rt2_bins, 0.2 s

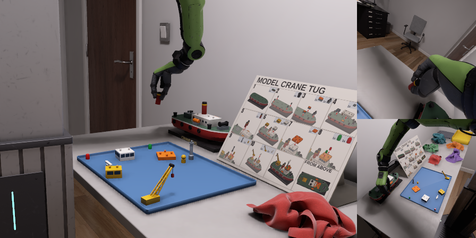R 277 -547 165, 3 19 -98, 93 35 9, 11, tips 15 32 124, 24 56 125, 7 59 125, -10 43 55. Base. Camera -1026 54 397, 86 -45 -22, -46 -89 2

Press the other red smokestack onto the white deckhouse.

0 113 94 133 124 135 110 255 128 128 128 128 128 128 128 128 128 128 128 128 128 128 128
